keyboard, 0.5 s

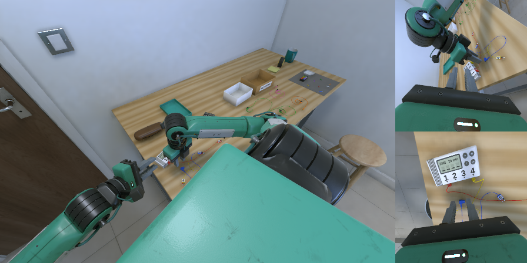R -76 590 355, -3 100 -1, 64 3 77, 26. L -153 480 277, 46 39 80, 12 86 -49, 19. Camera 641, 0 75 66, 100 0 0

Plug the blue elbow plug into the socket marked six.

R> d1 f7 s3 e3 l2
